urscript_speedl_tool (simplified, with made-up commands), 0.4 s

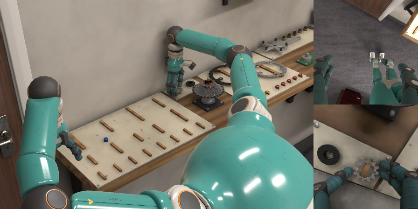R 30 1050 1779, -1 100 -1, -40 -2 -91, 54, tips 0 -36 145, 12 35 147, -12 35 146. L -280 808 980, 0 100 0, 50 0 87, 126, tips 0 75 145, 12 -74 147, -12 -74 147. Base. Camera 1913, -3 53 85, 100 5 0

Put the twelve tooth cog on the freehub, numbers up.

right: speedl(in_tool([0.000, 0.000, 0.000, 0.00, 0.00, 0.00]), a=5)
right: rq_move(190)
right: set_thumb([0.000, 0.019, -0.002])
right: set_index([0.000, -0.018, -0.002])
right: set_middle([0.000, -0.016, -0.002])
left: speedl(in_tool([0.000, 0.000, 0.000, 0.00, 0.00, 0.00]), a=5)
left: rq_move(0)
left: set_thumb([0.000, 0.000, 0.000])
left: set_index([0.000, 0.000, 0.000])
left: set_middle([0.000, 0.000, 0.000])
set_base([0.000, 0.000, 0.000])
